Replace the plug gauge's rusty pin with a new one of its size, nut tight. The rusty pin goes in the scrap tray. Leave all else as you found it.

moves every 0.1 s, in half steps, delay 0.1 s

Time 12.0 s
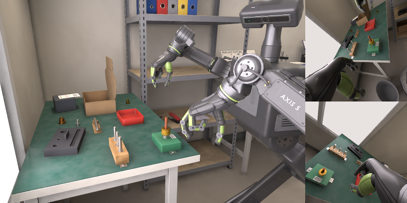C517 R510549472499600500403499477016t515525624i516568625m506544574r490540566l479539559e540514552 L534567391500600500582500442065t515493624i523413625m506413625r490460566l479461560e593554319

R501534556500496500500e538532554 L462488598500554500500
R502534555500496500500 L462488598500556500500
R502534555500496500500 L462488596500558500500
R502534555500496500500 L462492596501558502500
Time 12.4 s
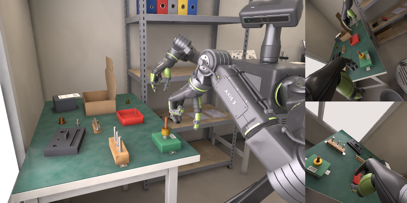C517 R510557485500600500403500474016t515525624i515568625m506544575r490540566l479539559e548522564 L526565412500600500551499414065t515493624i523413625m506413625r490460566l479461560e566559333

R504534554500496500500 L462498596501556502500
R503530549500496500500 L463504593501550502500
R503528545500496500500 L465510589501546502500
R502522538 L469514576501542502500
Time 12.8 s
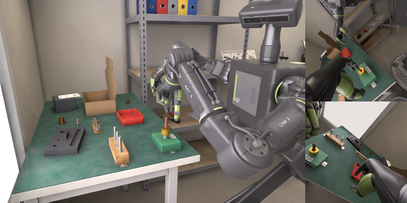C517 R510564496500600500404500471016t515525624i515568625m506544575r490540567l479539559e559531573 L518565432500600500514500401065t515493624i523413625m506413625r490460566l479461560e548560352

R504520529500498500500 L475514562501536502500
R503514518 L485512540501524502500
R502506506 L494506516500510500500
R502500499
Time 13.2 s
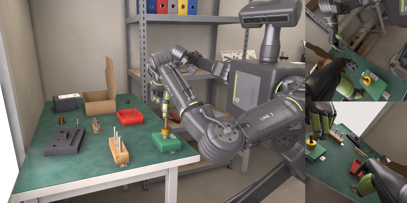C517 R510569502500600500405500470016t515525624i515568625m506544575r490540567l479539559e566535577 L513568445500600500491500400065t515493624i523413625m506413625r490460566l479461560e540560366

hold
R502498499 L502498496
hold
hold
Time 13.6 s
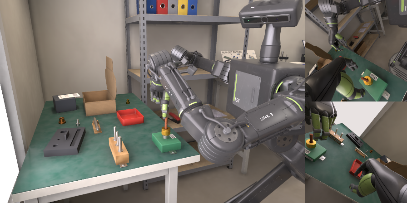C517 R510569502500600500405500470016t515525624i515568625m506544575r490540567l479539559e566535577 L513568444500600500491500400065t515493624i523413625m506413625r490460566l479461560e540560367

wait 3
R503498498
R505496497 L505498497
hold
hold
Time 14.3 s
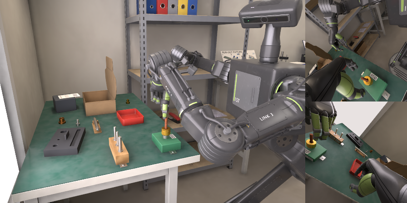C517 R510569502500600500405500470016t515525624i515568625m506544575r490540567l479539559e566535577 L513568444500600500491500400065t515493624i523413625m506413625r490460566l479461560e540560367

hold
L508520497501500502500t500489500i500511500m500511500
L514542495t500488500i500512500m500512500
L513560494t500489500i500512500m500512500
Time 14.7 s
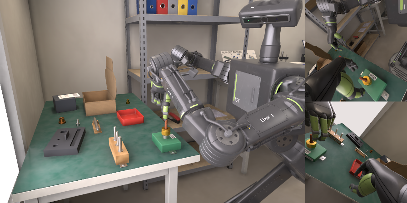C517 R510569502500600500405500470016t515525624i515568625m506544575r490540567l479539559e566535577 L514571444500600500491500400054t515488625i523419626m506419626r490460566l479461560e540561366

L507564495t500490500i500512500m500512500
L503560498t500491500i500512500m500512500
L502548499t500490500i500506500m500506500
L500530497t500496500i500505500
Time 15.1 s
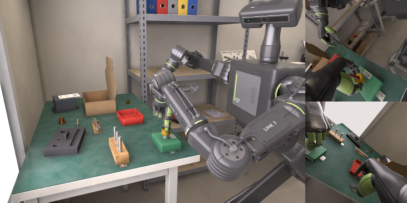C517 R511569502500600500405500470016t515525624i515568625m506544575r490540567l479539559e566535577 L515584444499600501491501400027t515475625i524434626m506433625r490460566l479461560e545570363

R500498497 Lt500494498i500504499m500503499
L499504496t500492497i499506498m500507497r500500498l500500498
L501502494500498500500t500492498i499507498r500500497
L501500494500496500500t500491498m500508497l501500497
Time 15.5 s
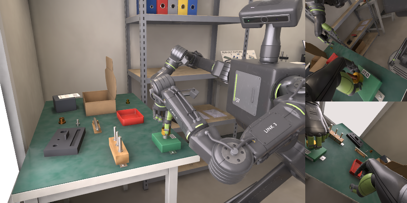C517 R510569502500600500405500470016t515525624i515568625m506544575r490540567l479539559e566535577 L515586444500600501491501400026t515474624i524434626m506432625r490460565l478461559e545572363

Lt501490498i499507498r500499498
L499500496497494500500t501489497i499508498m500509497r500499498
L499500496498490501500t501488497l500499499
L501500494500486500500t501487497i498509498m499510497r500500498
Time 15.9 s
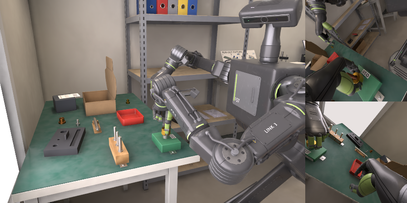C517 R510569502500600500405500470016t515525624i515568625m506544575r490540567l479539559e566535577 L515586444499600500495500400026t515474624i524434625m507432625r490459562l479460556e546572362

L501500494500482500500t501485497
L501500494500474500500t502484496m499511496l500500499
L499500496500464500500t502484496i499510497m500512496
L499500496497450500500t502483495i499511496m500513495r500499499
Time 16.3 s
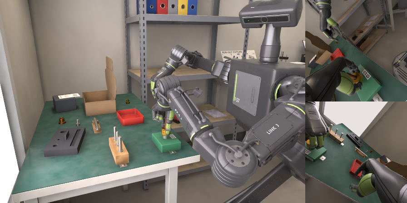C517 R511569502500600500405500470016t515525624i515568625m506544575r490540567l479539559e566535577 L515586444500600501510501401025t515473624i524434626m506432625r490459561l479460555e547572361

L501502494497436500500t502482495i498512497
L501502494498424501500t502481495i498512497m499514495l500500499
L501502494498414501500t503480494r500500499
L501502494498408501500t503479493i498513496m499515494
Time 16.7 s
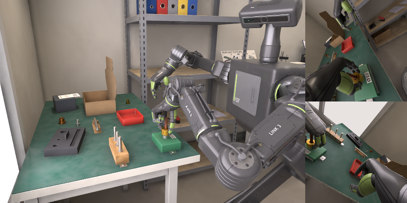C517 R511569502500600500405500470016t515525624i515568625m506544575r490540567l479539559e566535577 L515586444500600501555501417025t515473624i524434626m506432625r490458560l478460554e548573359

L502502496500412500500t502478493i497514496
L502502496500442500500
Lt502476492i497515495m500516493r500499499l501499499
L503500493
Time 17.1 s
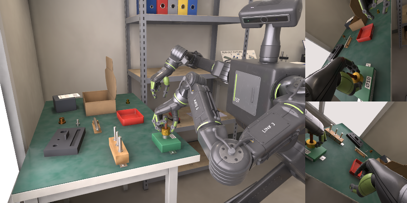C517 R510569502500600500405500470016t515525624i515568625m506544575r490540567l479539559e566535577 L515586445499600501588501453025t516473624i524434626m506432625r490459559l478460554e545573364

Lt502474491i498516495m500517493
Lt501480494i498513496m499513495
L501502494499496498500t500493499i499504499m499505499
L500502493t500501500i500499500m500499500
L500502493t500503500i500497500m500497500
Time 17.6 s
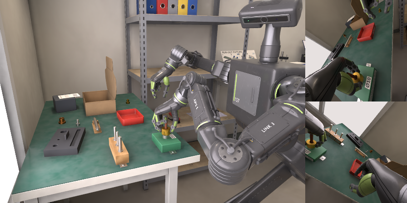C517 R510569502500600500405500470016t515525624i515568625m506544575r490540567l479539559e566535577 L515586445500600501589501454026t516474624i524434626m506432625r490458559l479459553e545573364

L498504494497498500500t500505500i500495500m500495500
L493506500495500489500t499510500i499489499m500490500r500502503l500502502
L487506509490502480500t499508500i499489499m500494500r500501504l500501504
L485506513488502477500t499505500i500495500
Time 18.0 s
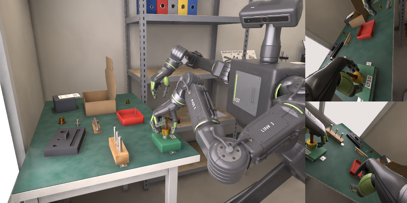C517 R510569502500600500405500470016t515525624i515568625m506544575r490540567l479539559e566535577 L514588444505600498589494455042t516481624i524424625m506423625r490459560l479460554e545572365

L487504516489502478500t499501500r499499503l500500503
L491502519492500486500i500502500r500500502e481476528
L491498519498502497500r500500502l500500502e486474515
L488496518t501493500e490480510
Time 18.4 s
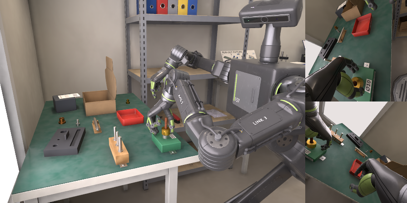C517 R510569502500600500405500470016t515525624i515568625m506544575r490540567l479539559e566535577 L512589448519598490587479455053t514490625i524422625m506422625r490459564l479460558e540568372

L484496519501502502500t501490499r500501501l500500501e491482511
L478496513t500487499r500501501e491480509
L472496505501502502500t498485499e493476500
L471496491501504502500t494485499r500500501e497480490
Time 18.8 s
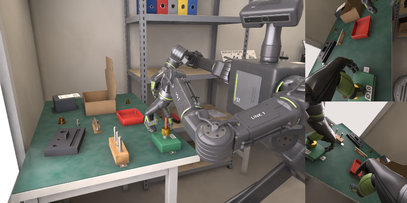C517 R511569502500600500405500470016t515525624i515568625m506544575r490540567l479539559e566535577 L509589452518598490586479453052t521489624i524423625m506422625r490460565l478460559e538564375

L475496479500504500500t491488499e502484482
L484498470t489494499e505492479
L494500467500504500500t488501500e507496475
L508500470t491508501
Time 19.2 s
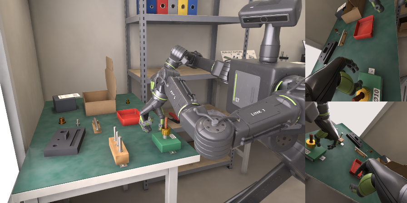C517 R510569502500600500405500470016t515525624i515568625m506544575r490540567l479539559e566535577 L504589449518598489585479452032t516470622i524423625m506422625r490459566l478460559e538561373

L520500476501504502500t495512501
L527500486501504502500t499513501
L530498494500504500500t502513501
L529498506t505511501
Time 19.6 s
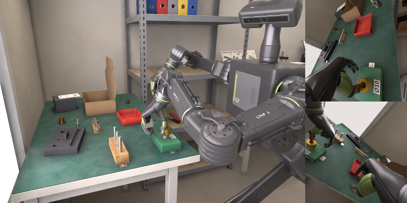C517 R510569502500600500405500470016t515525624i515568625m506544575r490540567l479539559e566535577 L507589445518598489584479449041t507479623i524423625m506422625r490459566l478460559e539561368

L526498516501504502500t507508501
L518498522t510504501
L510496525t511499501
L500496527500502500500t510495501
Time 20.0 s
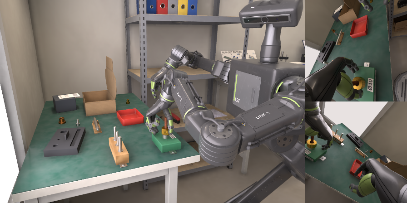C517 R511569502500600500405500470016t515525624i515568625m506544575r490540567l479539559e566535577 L511589447517598489582479447055t510493624i524423625m506423625r490459566l478460559e539562368

L490496524t507492501
L482496516501502502500t504489501
L475496506501504502500t500487500
L474498494t497487500
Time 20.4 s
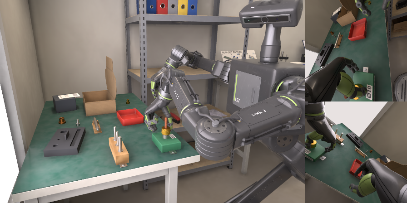C517 R511569502500600500405500470016t515525624i515568625m506544575r490540567l479539559e566535577 L509589452517598488581479446053t523491625i524423625m506423625r490459566l478460559e538561373

L477498485501502502500t494489499
L483498473500502500500t492494500
L491500467500504500500t490499500
L503502466t488505501
